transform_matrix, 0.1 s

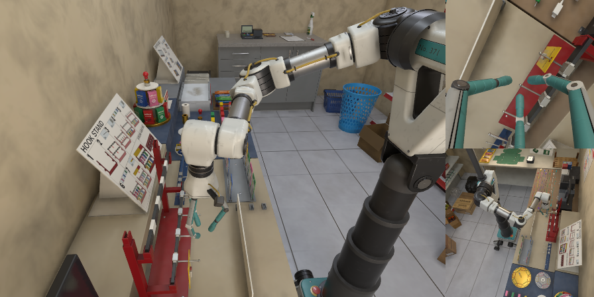R 561 43 177, 3 1 -100, 100 0 3, 31, tips 0 -22 200, 19 11 199, -19 11 199. Base. Camera 531 526 760, -5 -83 -55, -100 6 0
matrix: -0.002 1.000 0.027 0.561 1.000 0.002 0.008 0.043 0.008 0.027 -1.000 0.177; gripper: 0.031; thumb: 0.000 -0.022 0.200; index: 0.019 0.011 0.199; middle: -0.019 0.011 0.199
base: 0.000 0.000 0.000

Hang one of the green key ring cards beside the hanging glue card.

matrix: -0.002 0.999 0.033 0.526 1.000 0.002 -0.001 -0.012 -0.001 0.033 -0.999 0.176; gripper: 0.032; thumb: 0.000 -0.023 0.200; middle: -0.018 0.011 0.199
